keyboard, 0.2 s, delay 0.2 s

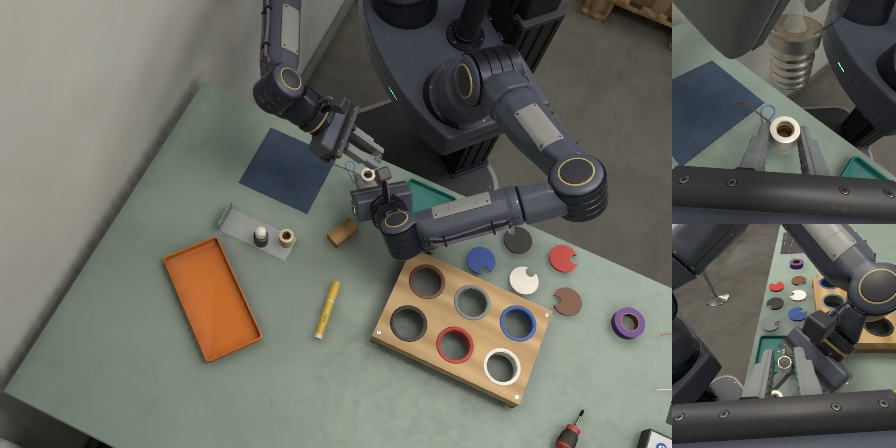R 165 1247 674, 80 53 -27, -32 0 -95, 21. L 170 1381 695, -20 58 79, 97 0 25, 29. Camera 1450, 7 92 39, 100 -8 0

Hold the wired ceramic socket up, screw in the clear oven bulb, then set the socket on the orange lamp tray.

R> x2 L> r22 s9 q5 x6
